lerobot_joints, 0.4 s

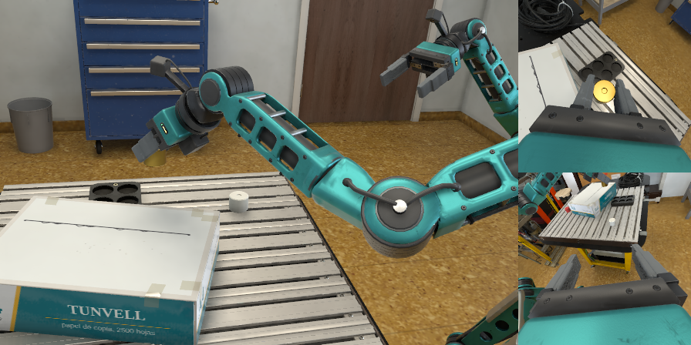R joints 21 27 2 124 -100 86 -24, 428 -131 221, 36 83 -44, 91 -42 -5, 94. L joints 54 37 -28 71 -136 63 6, 694 360 164, 75 -6 -66, -7 -100 0, 37. Torso joints 173. Camera 130 960 527, 45 -77 -44, -85 -53 6
{"right_j1.pos": 20.8, "right_j2.pos": 27.1, "right_j3.pos": 1.6, "right_j4.pos": 124.4, "right_j5.pos": -99.7, "right_j6.pos": 86.1, "right_j7.pos": -23.7, "right_grip.pos": 100, "left_j1.pos": 53.8, "left_j2.pos": 37.3, "left_j3.pos": -28.0, "left_j4.pos": 70.8, "left_j5.pos": -136.3, "left_j6.pos": 62.6, "left_j7.pos": 5.6, "left_grip.pos": 39, "t1.pos": 172.9}

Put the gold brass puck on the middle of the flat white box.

{"right_j1.pos": 20.7, "right_j2.pos": 27.1, "right_j3.pos": 1.6, "right_j4.pos": 124.4, "right_j5.pos": -99.8, "right_j6.pos": 86.0, "right_j7.pos": -23.8, "right_grip.pos": 100, "left_j1.pos": 50.1, "left_j2.pos": 44.5, "left_j3.pos": -22.6, "left_j4.pos": 69.3, "left_j5.pos": -134.6, "left_j6.pos": 61.4, "left_j7.pos": 4.6, "left_grip.pos": 29, "t1.pos": 173.4}
